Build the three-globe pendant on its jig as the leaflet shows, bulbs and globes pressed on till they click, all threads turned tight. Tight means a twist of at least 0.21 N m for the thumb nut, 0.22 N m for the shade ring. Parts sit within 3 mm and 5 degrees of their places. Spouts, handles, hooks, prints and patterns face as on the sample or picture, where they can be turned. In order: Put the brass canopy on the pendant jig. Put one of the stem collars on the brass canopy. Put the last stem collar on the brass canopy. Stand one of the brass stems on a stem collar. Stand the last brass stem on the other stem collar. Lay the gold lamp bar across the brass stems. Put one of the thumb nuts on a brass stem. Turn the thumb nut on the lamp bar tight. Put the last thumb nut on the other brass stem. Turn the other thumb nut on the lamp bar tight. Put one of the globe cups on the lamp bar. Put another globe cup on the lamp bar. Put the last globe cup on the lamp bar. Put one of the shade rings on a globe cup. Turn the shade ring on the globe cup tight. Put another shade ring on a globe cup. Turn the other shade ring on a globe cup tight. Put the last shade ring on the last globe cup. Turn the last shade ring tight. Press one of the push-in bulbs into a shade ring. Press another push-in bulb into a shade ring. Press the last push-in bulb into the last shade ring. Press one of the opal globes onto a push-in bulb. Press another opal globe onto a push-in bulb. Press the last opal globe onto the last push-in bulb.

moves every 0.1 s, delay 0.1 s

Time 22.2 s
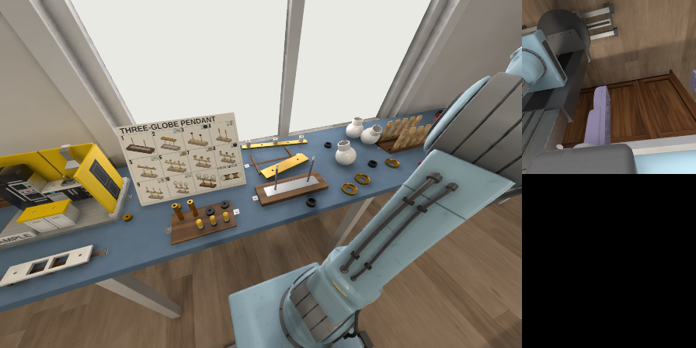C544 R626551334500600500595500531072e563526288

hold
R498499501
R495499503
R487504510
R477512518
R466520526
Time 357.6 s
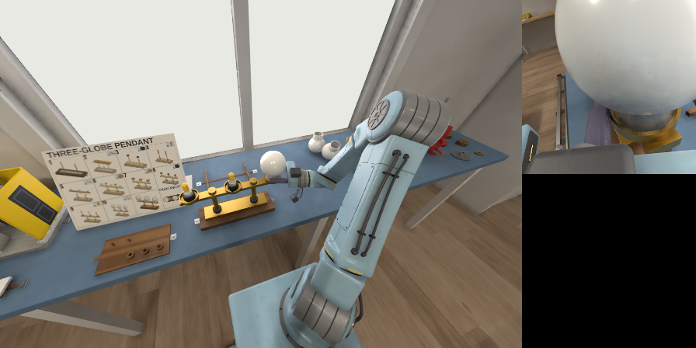C544 R508614357400501500500498600066e566540322

R500500499
hold
hold
R508500500
R518500502499501500500
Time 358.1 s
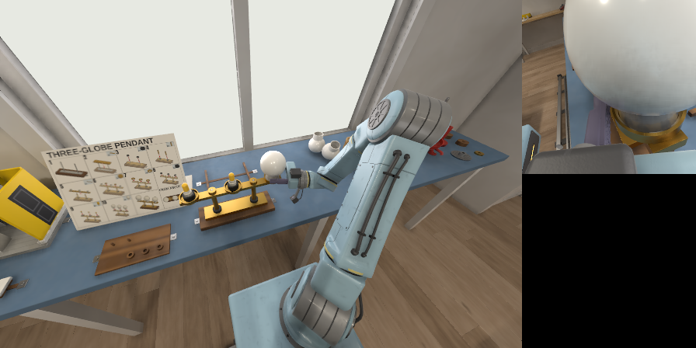C544 R508614357400501500500498600066e566540321

R532500508492506500500
R542500517482513501500
R546500532471522504500
R543500545462528507500
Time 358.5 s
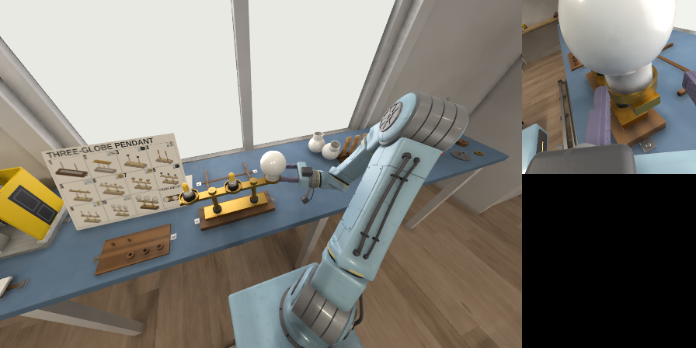C544 R523614363401501514514517598066e574541317

R539500551458532512500
R535500551459533517500
R532501550461534523500
R530501548464534528500
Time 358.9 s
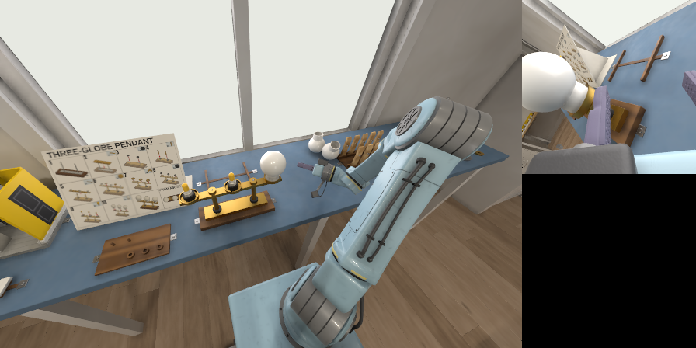C544 R540614384418503557541573555066e578542315

R529501546468534532500
R529501545472534535503
R528501545477534538500
R527501544482534540500e499507512
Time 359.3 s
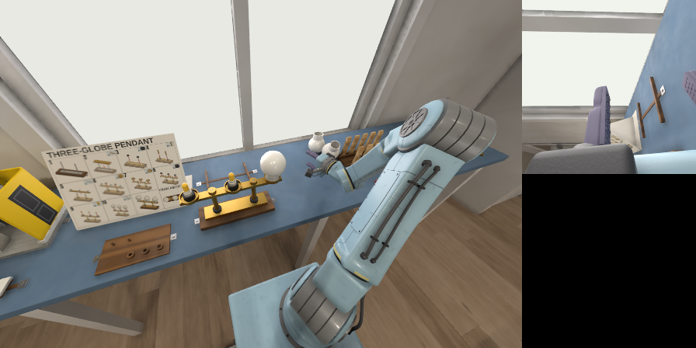C544 R554614403454503589509600501069e579544316

R526501541488533541500e498510516
R524501538492531540500e499512518
R525502539497530539500e501516522
R525502540502530539500e496519528
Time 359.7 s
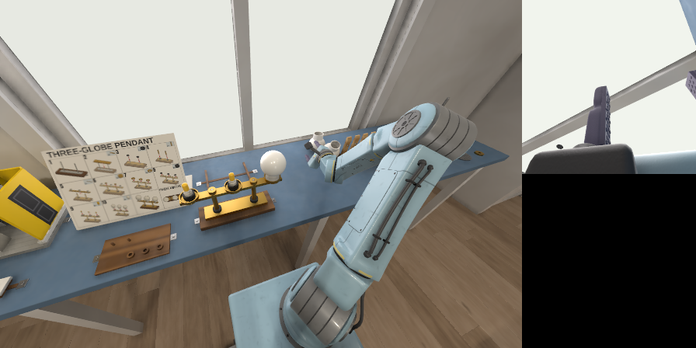C544 R565615421498504600449586496069e580549324

R526503542506531540500e494524532
R528503546511532540500e496533537
R529504548515531538500
R527506546517527532500
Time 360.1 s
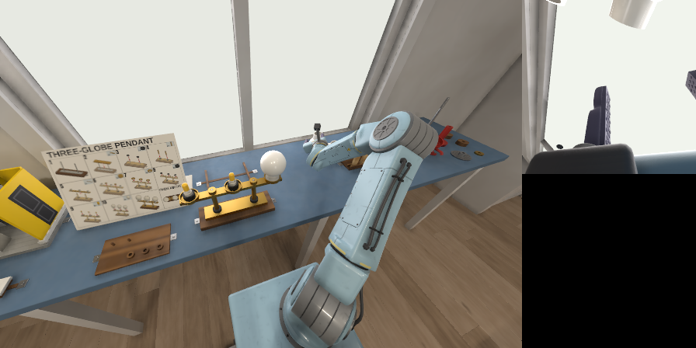C544 R578616440542503591417542537069e578562339

R522507540515522524500
R515509529509513514500
R507508517
R502504507501501501500
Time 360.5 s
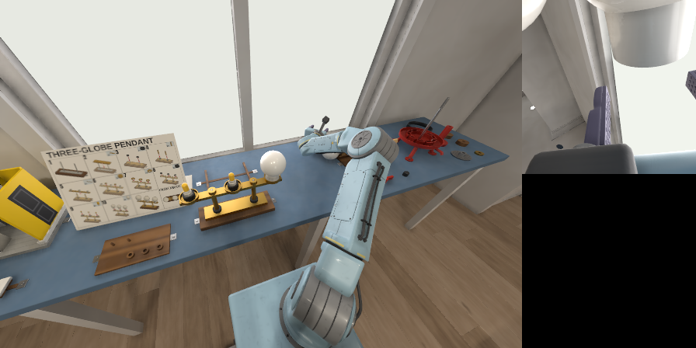C544 R587619454564503577423508563069e577576349

R499501503
hold
hold
R499506499
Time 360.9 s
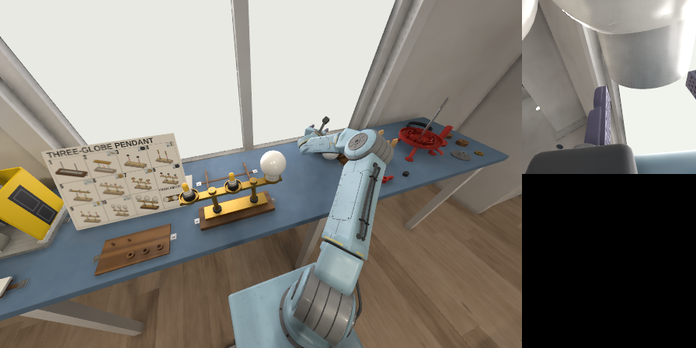C544 R587619456564503577423507564069e576577350

R499512498500499499500
R500521498
R501527498500500499500
R501524499
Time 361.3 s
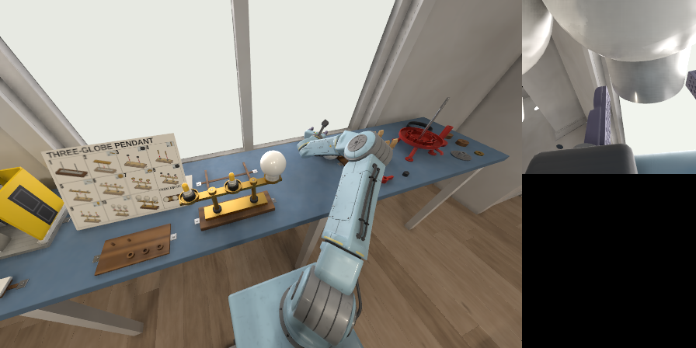C544 R587626455563502577423508563069e577581351

R500515499
R498507501
R496503503
R497500503
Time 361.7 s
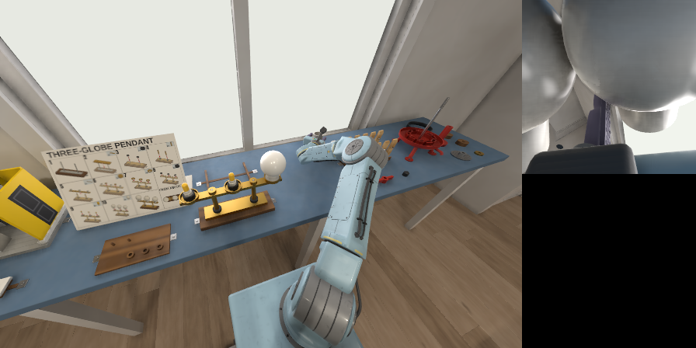C544 R587632455563502577423508563069e577584353

R499499501
hold
R500500500500500500463
hold
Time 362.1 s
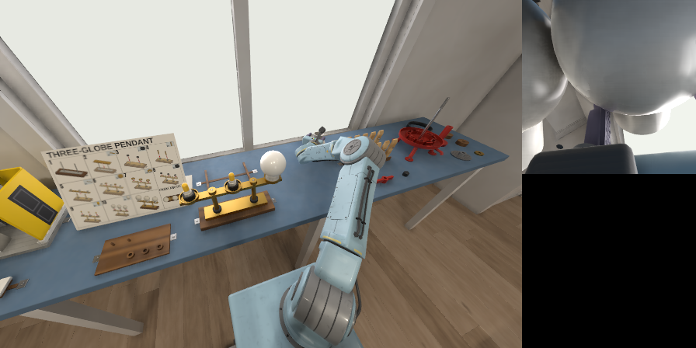C544 R586632456563502577423509563069e577584353

hold
hold
hold
hold
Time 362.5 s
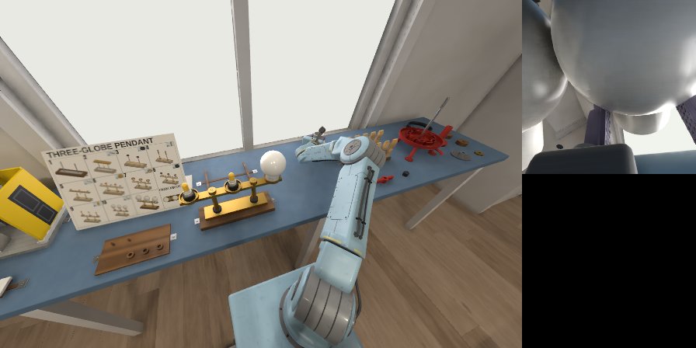C544 R586632456563502577423508563052e577584353

hold
hold
R500492500
R500482500
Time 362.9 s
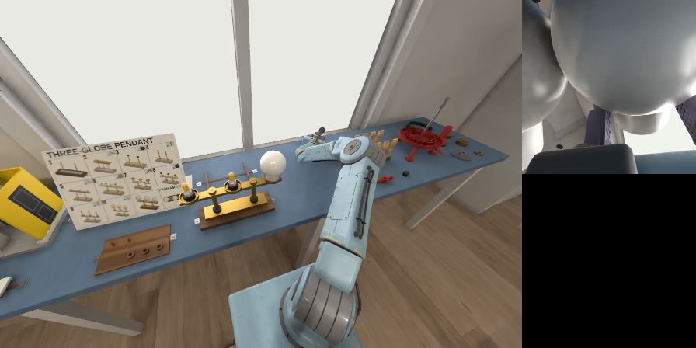C544 R586631455564502577423509563051e577584353

R500466500
R500453500
R500442499e496467484
R500437499e495467482
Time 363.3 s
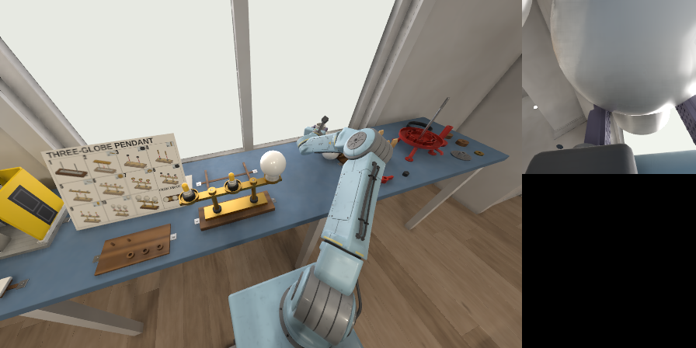C544 R586612456564502577423509563051e575572348

R500436500e493469482
R499437500e491472484
R500440500
R500447500
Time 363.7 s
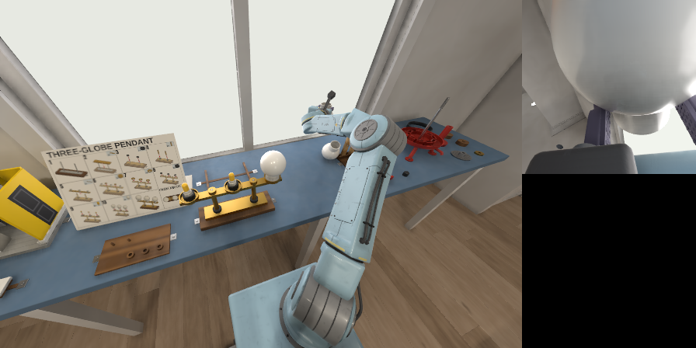C544 R586585456564502577423508563051e571560340

R500461500
R499476500
R500490500
hold
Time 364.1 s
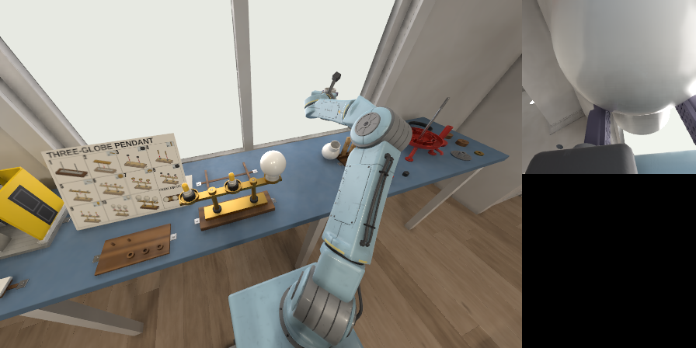C544 R586573456564502577423508563051e569555338

hold
hold
B500502500
B500507500
B500514500
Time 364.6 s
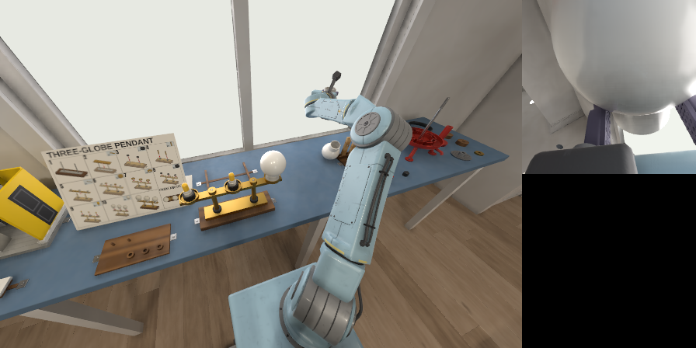C544 R586573455564502577423508563051e568555337

R499499500 B500523500
B500531500
B500537500
B500543500
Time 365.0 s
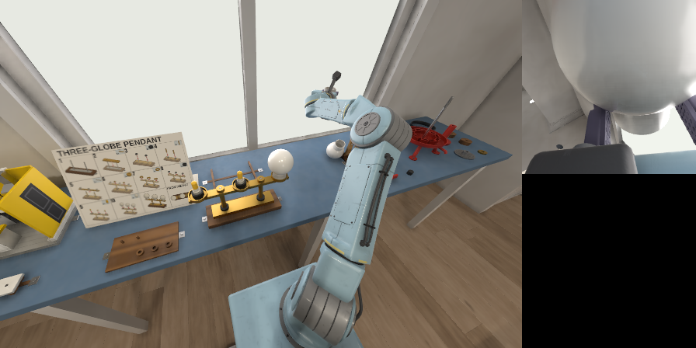C544 R586573456564502577423508563051e567555337

B500549500
B500555500
B500559500
B500562500
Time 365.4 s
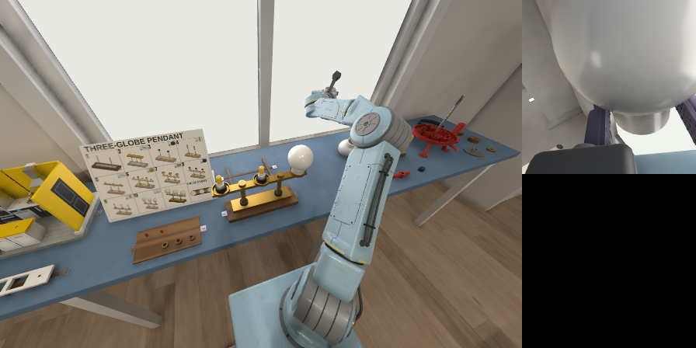C544 R586573456564502577423508563051e566555337

B500565500
B500567500
B500569500
B500569499
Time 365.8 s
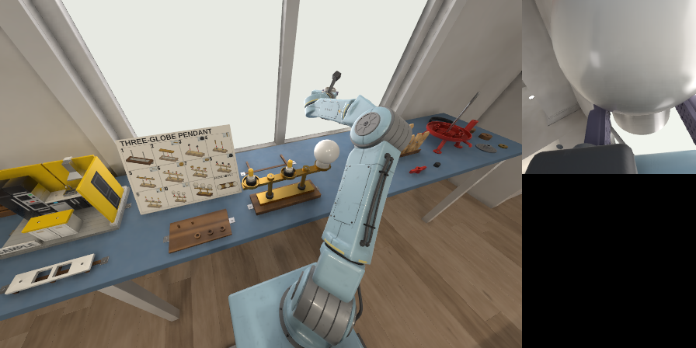C544 R586573456564502577423508563051e566555337

B500568499
B500567500
B500565500
B500562500
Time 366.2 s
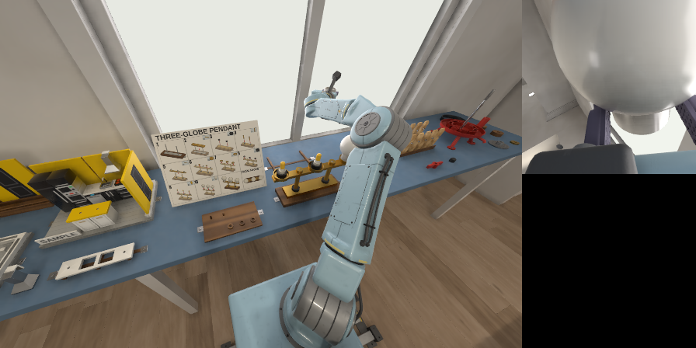C544 R586573456564502577423508563051e566555337

B500558500
B500553500
B500547500
B500541500
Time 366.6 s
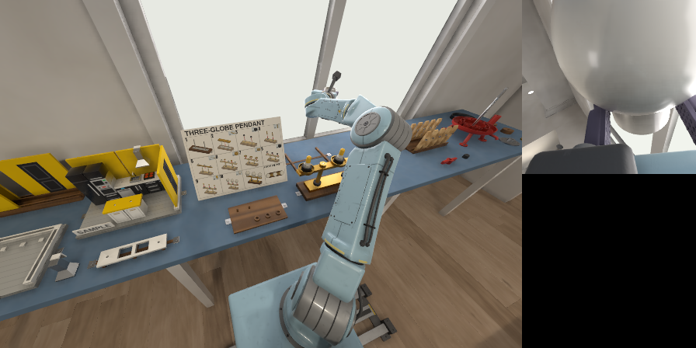C544 R586573456564502577423508563051e567555337

B500535500
B500528500
B500521500
B500513500
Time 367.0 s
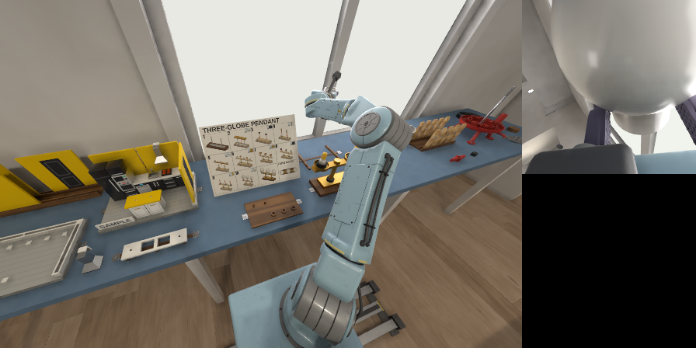C544 R586573456564502577423508563051e568555337

B500506500
hold
hold
hold
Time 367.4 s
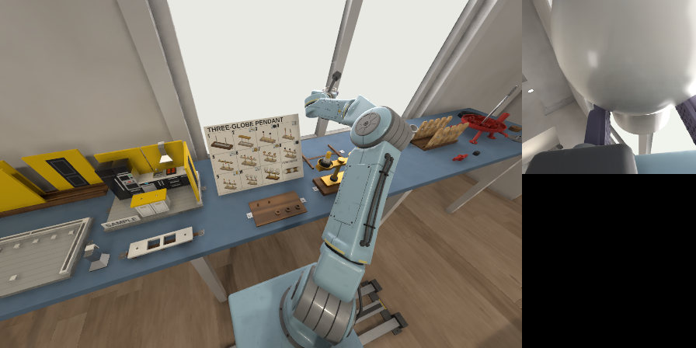C544 R586573456564502577423508563051e569555338

hold
R500492499498499498500
R500483497495498493500
R502475486488495482500
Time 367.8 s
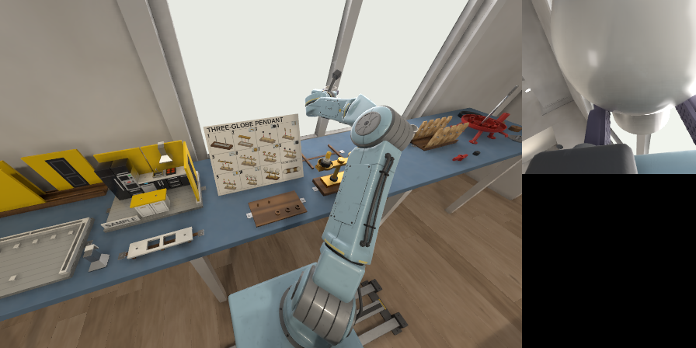C544 R586570455563502578423514562051e568554336

R504475475480491472500
R507483465475489464500
R507495462474488459500
R507505463476488456500e500475459
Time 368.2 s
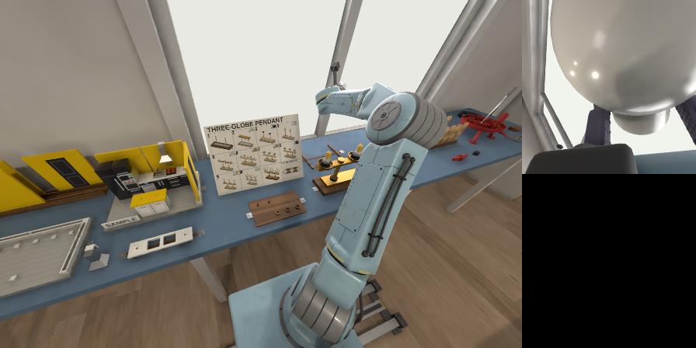C544 R589563442551502586437569536051e568540319

R506509463477488454500e500480463
R505513466479488453500
R504515468481488452500
R505517470483488452500
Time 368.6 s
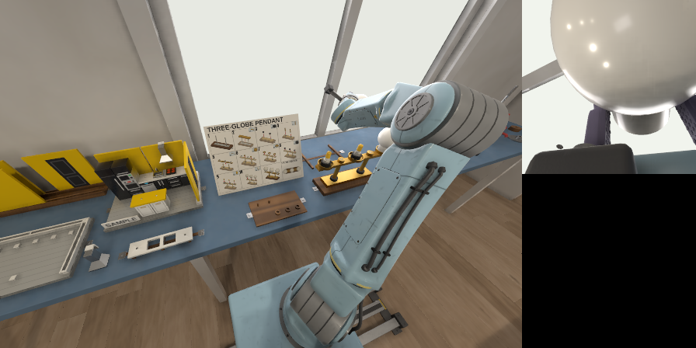C544 R591568426535501594496600500051e567532305

R505519470485488451500
R504520470488488450500
R504522470490487450500
R504525470492488450500
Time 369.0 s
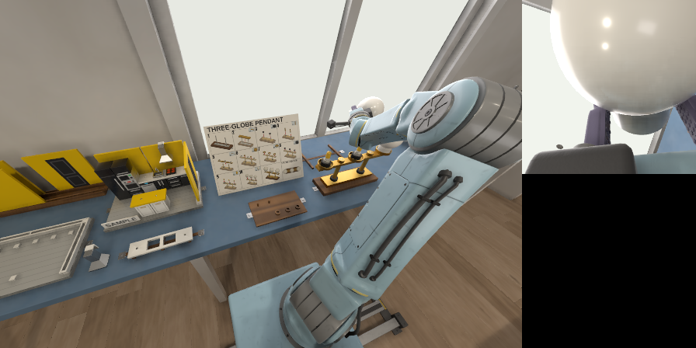C544 R593576413518501598566574487051e568530298

R504529470495488449500
R503531470497488452500
R504532472499490459500
R503527480500494473500
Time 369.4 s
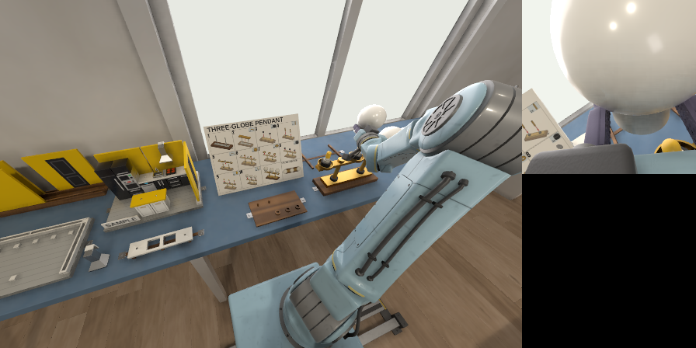C544 R595590400501500600599511499051e571531297

R502520489500497487500
R501510496
R500503499
R500500500500500500500
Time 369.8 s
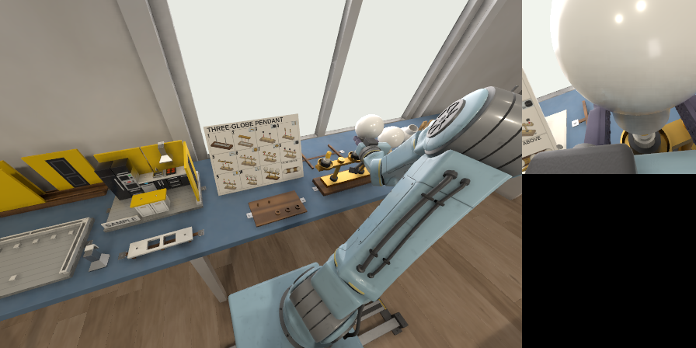C544 R595595397498501600600500502051e574532298

hold
R501501501
R501507501
R501514501e514508505
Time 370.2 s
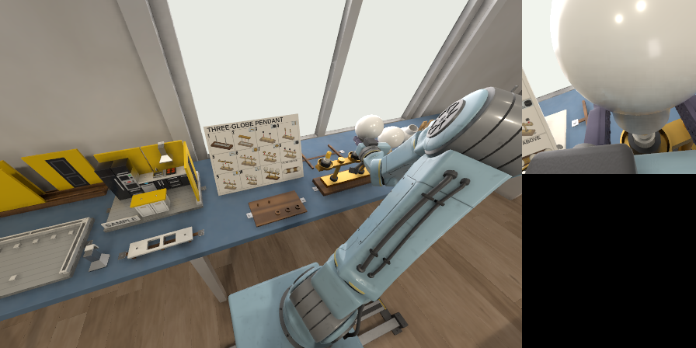C544 R595596397498501600600499502051e575533298

R501524500501500500500e520513509
R501530500
R500526500
R500517500
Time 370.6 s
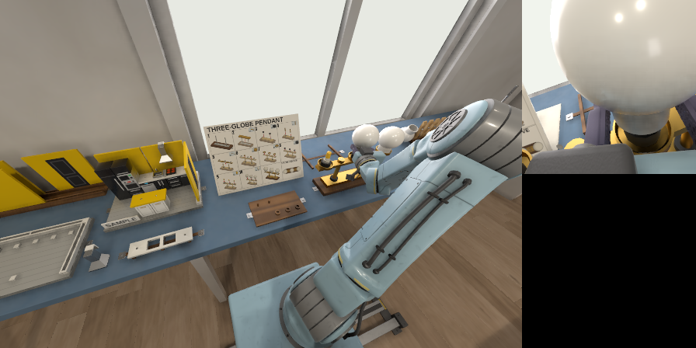C544 R595608397498500600600499502051e583539303

R500511500
R500509500
R500509500
R500508500
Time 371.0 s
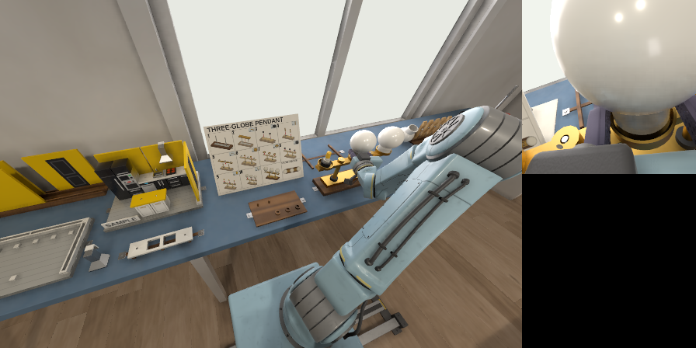C544 R596612397498500600600499502051e586542305

R500506500
R499505500
R500506500499500501500
R500507500
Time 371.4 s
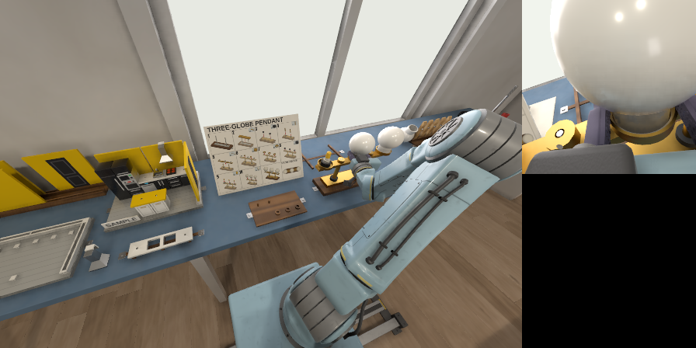C544 R596614397498500600600499502051e588543306

R500508500498500502500
R500509500
R500511500497500503500
R500513500
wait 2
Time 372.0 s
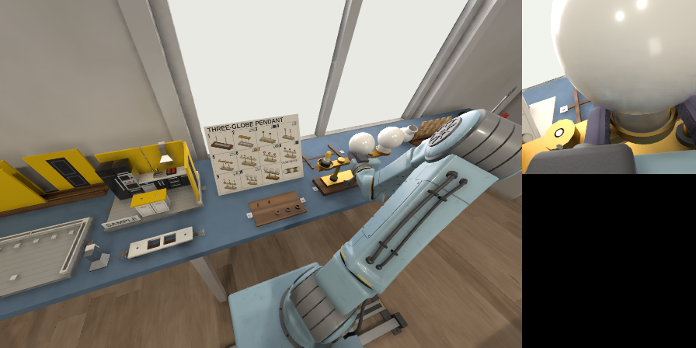C544 R596614398498500600600498502052e588544307

hold
hold
R500508500498500503500
R500504500499500502500
R500502500499500501500
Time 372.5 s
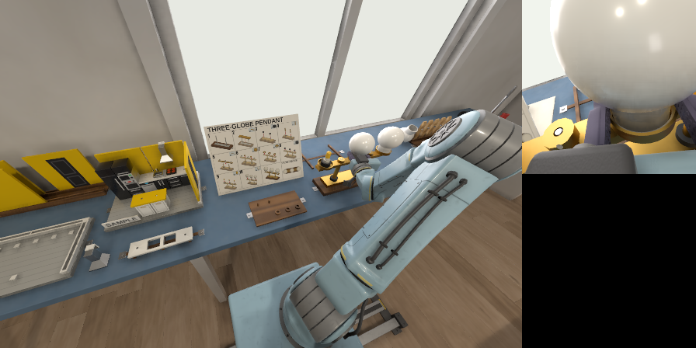C544 R596614397498499600600498502051e588544307

R500500500500500500500
R500499500
hold
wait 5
R500499500500500500516
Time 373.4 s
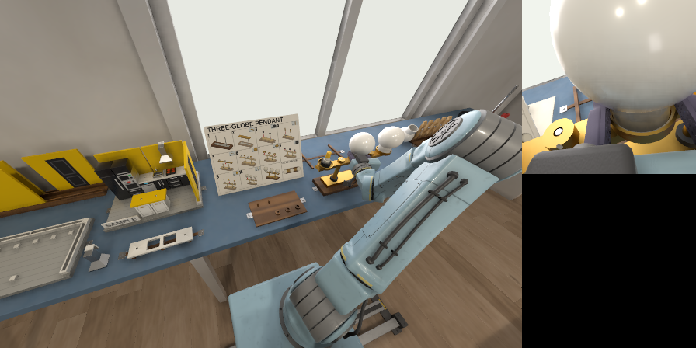C544 R595614397498500600600498502051e588544306

hold
hold
hold
R498501500
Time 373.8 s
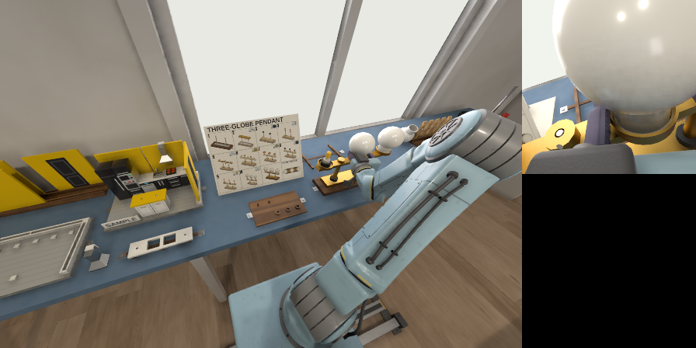C544 R595614397498499600600498502067e588543306

R494501500
R493500500
hold
hold
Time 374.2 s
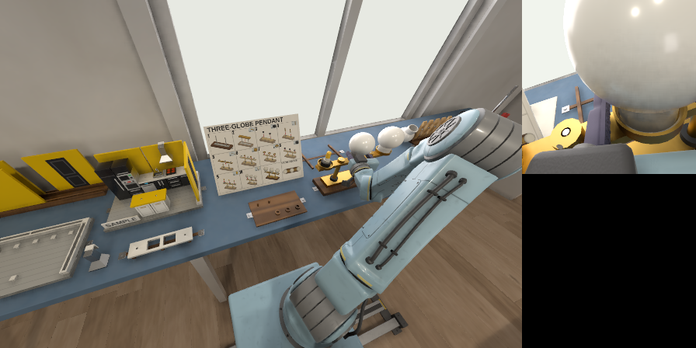C544 R593614397498499600600498502067e587543306

hold
R500501492
R500500483
R501496471
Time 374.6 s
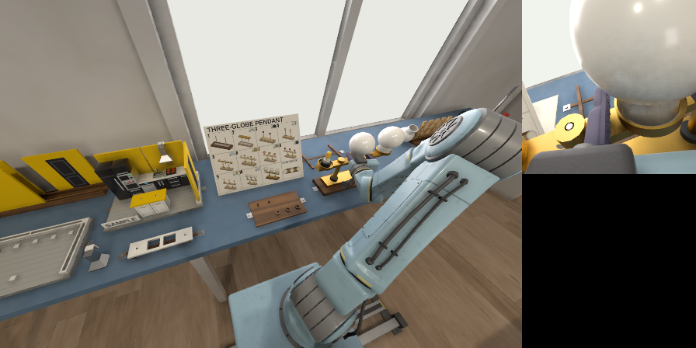C544 R593614393498500600600498502067e587542304

R501489464
R501471467
R500455476
R499448490
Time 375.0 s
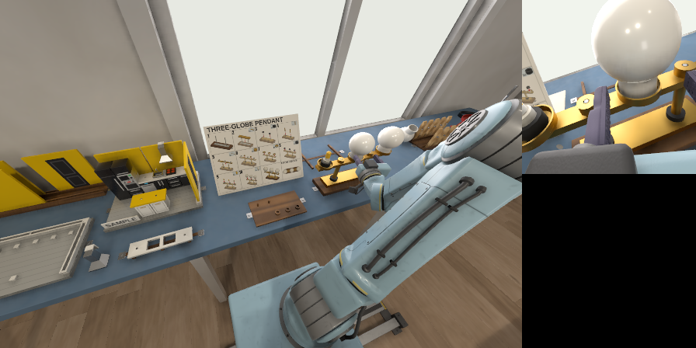C544 R594602380498499600600498502067e577532292

R500450499
R500463502
R501478499
R501491499
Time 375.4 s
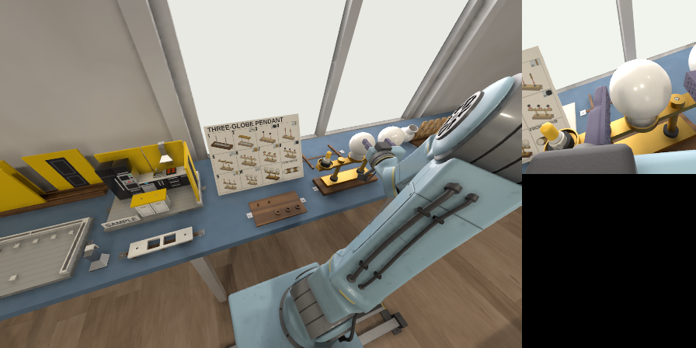C544 R594586379498499600600498502067e563525285

R500497500
hold
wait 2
R500501500
Re508496503
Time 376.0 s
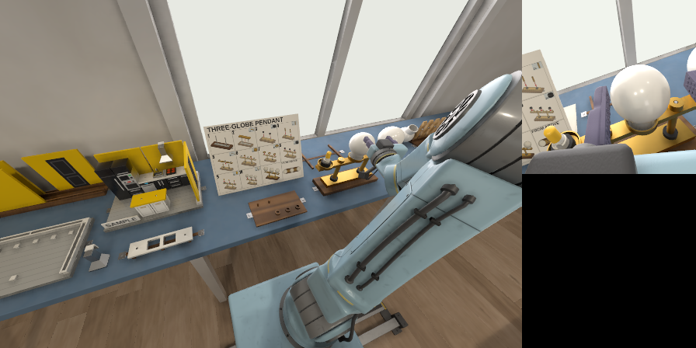C544 R594585379498499600600498502067e562525284

Re513491505
Re515489507
Re515490507
R500500500e515490507
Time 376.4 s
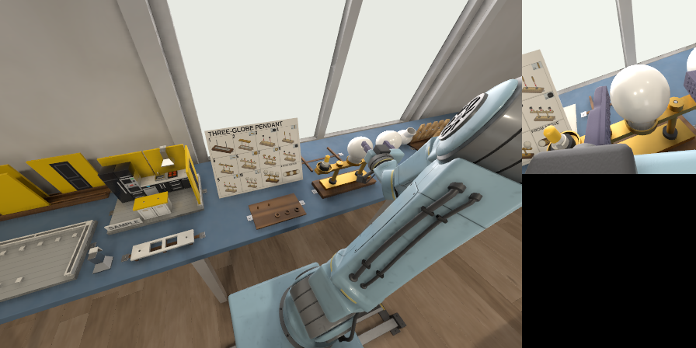C544 R594592379498499600600498502067e568527287

Re514491507
R500500500e511493506
R500500500e508495504
hold
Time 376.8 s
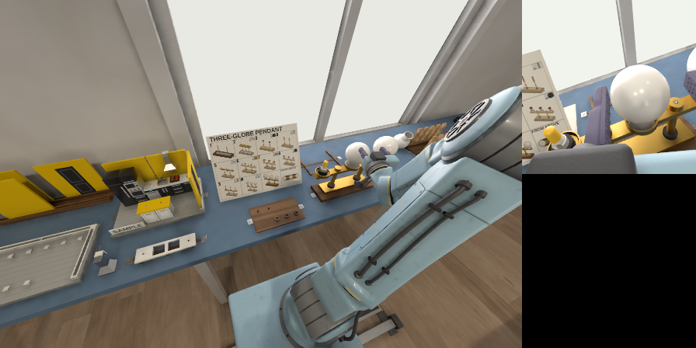C544 R594597379498499600600498502067e573530289

hold
hold
hold
hold
hold
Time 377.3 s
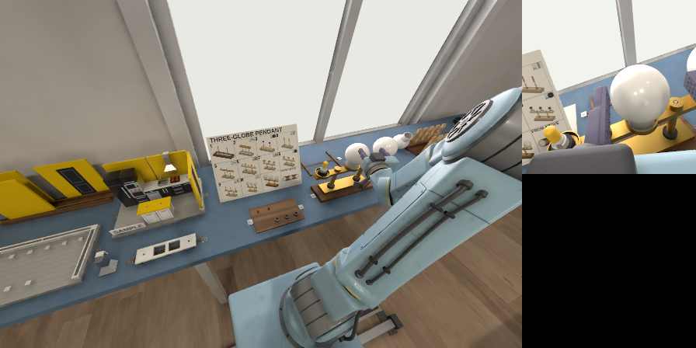C544 R594598379498499600600498502067e573530289

B500496500
B500490500
B500482500
B500474500
B500467500
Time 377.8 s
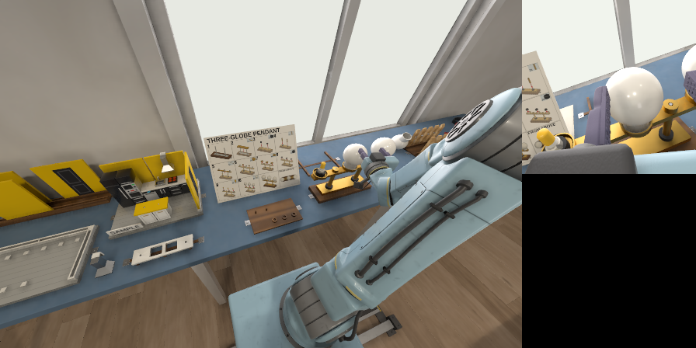C544 R594597379498499600600498502067e575530290

B500461500
B500455500
B500449499
B500444499
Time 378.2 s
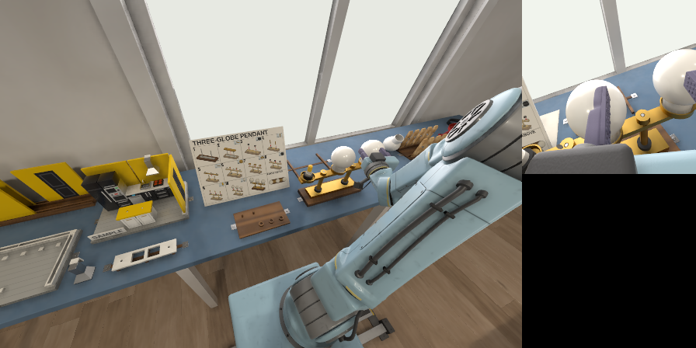C544 R594598379498499600600498502067e576530290

B500439500
B500437500
B500434500
B500432499
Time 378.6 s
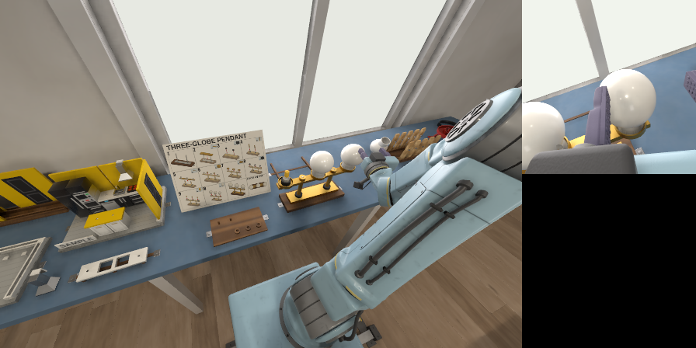C544 R594598379498499600600498502067e576530290

B500431499
B501431500
B501432500
B500433500
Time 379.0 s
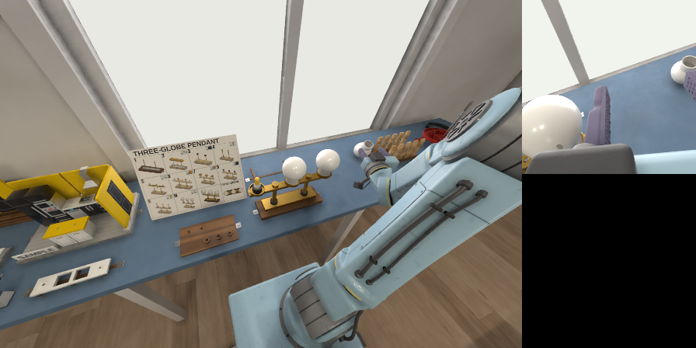C544 R594597379498499600600498502067e577530290

B500436499
B500440500
B500444500
B500448500
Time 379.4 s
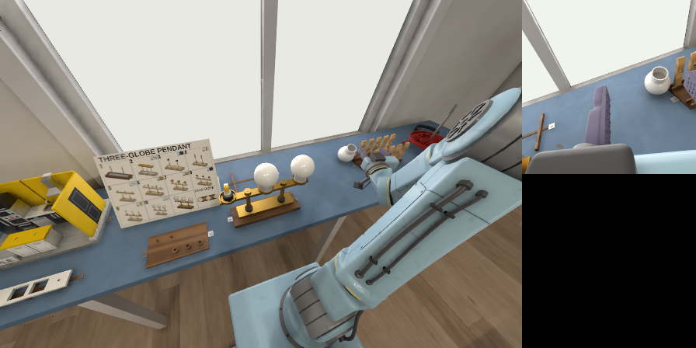C544 R594598379498499600600498502067e576530290

B500454499
B501460500
B501466500
B500473500
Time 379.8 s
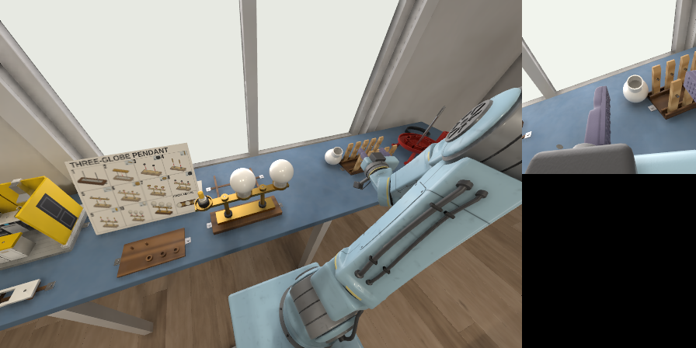C544 R594598379498499600600498502067e575530290

B500481500
hold
hold
hold
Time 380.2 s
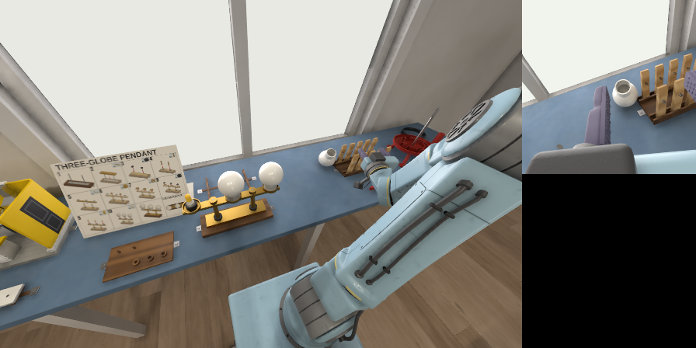C544 R594598379498499600600498502067e573530289

hold
hold
hold
R500499503500502497500
